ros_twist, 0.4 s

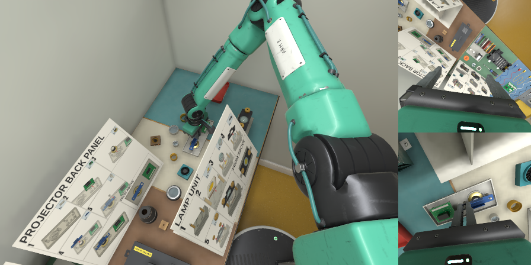R 303 -608 37, 0 0 -100, 64 77 0, 8. L 550 -81 474, 0 0 -100, 0 100 0, 110. Base. Camera 286 -143 853, 1 -50 -86, -99 8 -6

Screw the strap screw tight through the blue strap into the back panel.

right_twist: {linear: {x: 0.002, y: 0.000, z: 0.010}, angular: {x: -0.01, y: 0.01, z: 0.17}}
right_gripper: {position: 0.000}
left_twist: {linear: {x: 0.001, y: -0.001, z: 0.000}, angular: {x: 0.00, y: 0.00, z: 0.00}}
left_gripper: {position: 0.110}
cmd_vel: {linear: {x: 0.000, y: 0.000}, angular: {z: 0.000}}
